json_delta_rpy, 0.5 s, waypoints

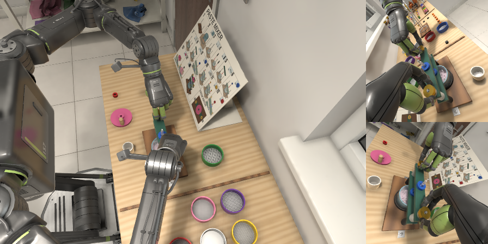R 422 -95 161, 1 3 -100, 43 90 3, 21, tips 14 29 123, 24 65 125, 6 66 124, -10 40 58, -21 40 53. L 423 78 160, 1 -3 -100, -12 99 -3, 21, tips 16 -29 124, 23 -65 125, 5 -65 125, -9 -40 59, -21 -40 54. Base. Camera 366 -435 916, 15 51 -85, 97 -26 2

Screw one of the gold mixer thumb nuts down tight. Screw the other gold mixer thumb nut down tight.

{"right": {"position": {"x": 0.2, "y": 0.3, "z": 0.0}, "rotation": {"roll": 0.1, "pitch": 0.2, "yaw": -52.5}, "grip": 0.08, "thumb": {"thumb_x": 2.6, "thumb_y": 17.9, "thumb_z": -5.6}, "index": {"index_x": -1.8, "index_y": -9.7, "index_z": -2.7}, "middle": {"middle_x": 0.4, "middle_y": -8.8, "middle_z": -3.2}, "ring": {"ring_x": 0.2, "ring_y": 2.8, "ring_z": -2.6}, "little": {"little_x": -0.4, "little_y": 1.9, "little_z": -2.6}}, "left": {"position": {"x": 1.3, "y": -0.3, "z": 0.1}, "rotation": {"roll": -0.4, "pitch": 0.3, "yaw": -52.3}, "grip": 0.07, "thumb": {"thumb_x": 0.9, "thumb_y": -18.3, "thumb_z": -6.1}, "index": {"index_x": -1.6, "index_y": 11.1, "index_z": -3.2}, "middle": {"middle_x": 1.0, "middle_y": 9.1, "middle_z": -3.9}, "ring": {"ring_x": -0.1, "ring_y": -0.8, "ring_z": -1.7}, "little": {"little_x": 0.1, "little_y": -0.7, "little_z": -1.0}}, "base": {"forward": 0.4, "left": 0.5, "turn_left": 0.0}}
